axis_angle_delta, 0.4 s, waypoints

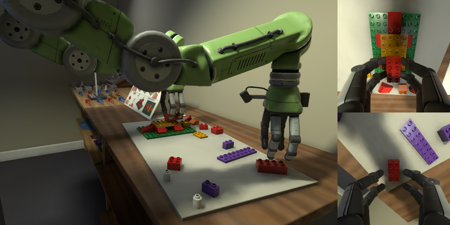R 595 -237 816, 1 0 -100, 55 84 0, 41, tips 18 -29 147, 18 28 146, -18 29 147, -18 -29 147. L 495 153 819, 1 0 -100, -3 100 0, 25, tips 18 19 146, 18 -22 146, -18 -21 146, -18 21 145. Base. Camera 174 -596 1018, 37 90 -23, 93 -38 0

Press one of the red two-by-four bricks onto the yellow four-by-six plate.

right position: 0.0 -0.1 0.0; rotation: 1.00 0.07 0.01 0.1; gripper: 4.2; thumb: 0.0 0.0 0.0; index: 0.0 0.1 0.0; middle: 0.0 0.0 0.0; ring: 0.0 0.0 0.0
left position: 0.0 0.0 -0.4; rotation: 0.01 0.04 -1.00 1.5; gripper: 1.0; thumb: 0.0 -2.4 -1.1; index: 0.0 3.4 -1.6; middle: 0.0 3.2 -1.5; ring: 0.0 -3.1 -1.4
base: -0.1 -0.1 0.0
